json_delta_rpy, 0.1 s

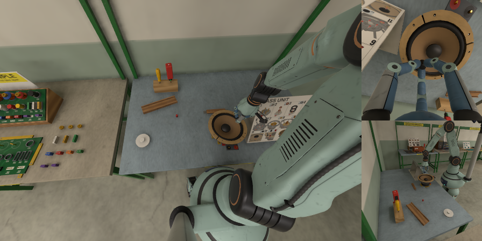R 329 -145 183, 1 0 -100, 18 98 0, 9, tips 0 -11 145, 11 7 146, -12 6 146. Base. Camera 33 203 751, 48 -5 -87, -10 -99 0

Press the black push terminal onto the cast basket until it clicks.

{"arm": {"position": {"x": -3.6, "y": 0.4, "z": -1.6}, "rotation": {"roll": 0.0, "pitch": 0.1, "yaw": 0.3}}}
